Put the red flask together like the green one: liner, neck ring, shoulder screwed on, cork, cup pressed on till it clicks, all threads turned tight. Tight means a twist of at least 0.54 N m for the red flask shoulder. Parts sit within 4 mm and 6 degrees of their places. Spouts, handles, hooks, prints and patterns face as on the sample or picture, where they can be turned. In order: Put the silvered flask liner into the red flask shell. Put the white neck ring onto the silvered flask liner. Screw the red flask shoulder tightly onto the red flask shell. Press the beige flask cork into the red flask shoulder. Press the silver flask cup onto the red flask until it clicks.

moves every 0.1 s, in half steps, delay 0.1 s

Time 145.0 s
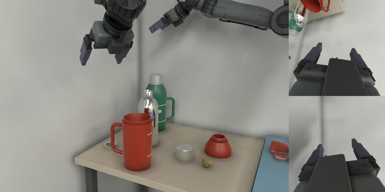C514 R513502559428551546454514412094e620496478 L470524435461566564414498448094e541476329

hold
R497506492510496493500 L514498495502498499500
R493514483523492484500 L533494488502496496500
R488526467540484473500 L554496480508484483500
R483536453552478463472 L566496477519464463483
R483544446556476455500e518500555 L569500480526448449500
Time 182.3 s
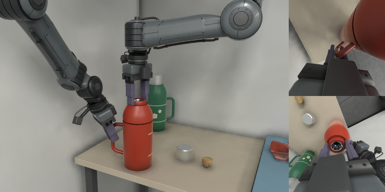C514 R495564466500600499417499445053e561497425 L473599472532592521550503413017e433485400

R500498500502562499500
hold
hold
hold
hold
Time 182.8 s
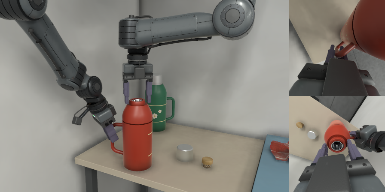C514 R495563467500600500402500479065e557496423 L473599472532592521550502413017e433485400

R500500500500500500500
R500500500500492500500
R498500501500454500500
R498500501500414500500e542506523
R501500502500396500500
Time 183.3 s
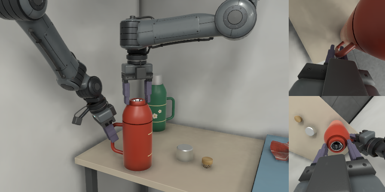C514 R495563467500600500415500448065e562497426 L473599472532592521550502413017e433485400

R502500499500394500500
R499498498498394501500
R500498500498392501500
R501500502500394500500
R500500500501394502500
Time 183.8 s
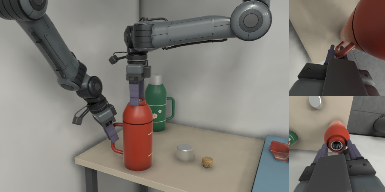C514 R495563467501600500500500400065e571498428 L473599472532592521550502413017e433485400

R500500500498394501500
R499500498498394501500
R500500500500394500500
R500500500500394500500
R499500503498392501500
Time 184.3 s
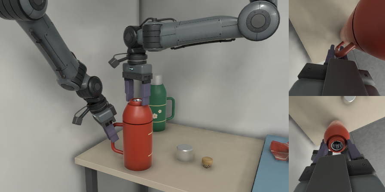C514 R495563467501600500585500447065e575497428 L473599472532592521550502413017e433485400

R500500500498392501500
R500500500500394500500
R500500500500394500500
R500500500498392501500
R500500500498394501500
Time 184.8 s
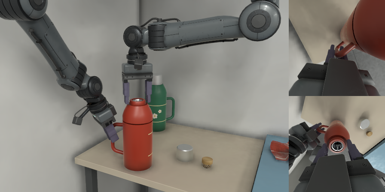C514 R495563467500600500589500546065e576497428 L473599472532592521550502413017e433485400

R499500498500394500500
R500500500500394500500
R500500500500394500500
R500500500500394500500
R498500501500394500500
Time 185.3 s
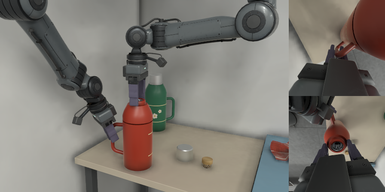C514 R495563467500600500508500600065e574498430 L473599472532592521550502413017e433485400

R500500500500392500500e478500522
R500500500500392500500
R499500503500394500500
R499500498499394498500
R500500500499394498500e486498514
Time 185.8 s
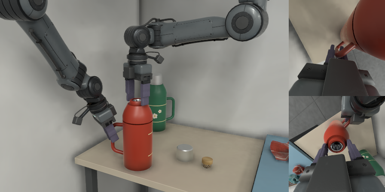C514 R495563467500600500419500559065e569497438 L473599472532592521550502413017e433485400

R500500500500394500500e497498502
R502500499500394500500e501500497
R500500500500392500500e501500497
R500500500500392500500e501500497
R502500499500392500500e502500499
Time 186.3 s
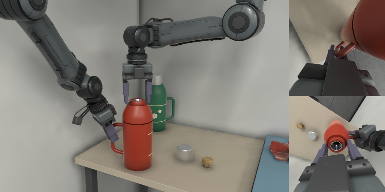C514 R495563467500600500408500462065e569497438 L473599472532592521550502413017e433485400

R502500499500400500500e502500499
R500500500500438500500
R500500500500478500500
hold
R500500500500500500493
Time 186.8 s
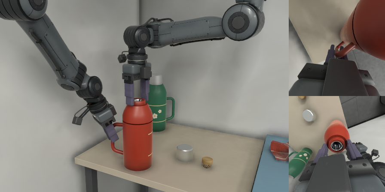C514 R495563466500600500436500423065e569497438 L473599472532592521550502413017e433485400

hold
hold
hold
R500500500500502500493
hold
R500500500500500500493
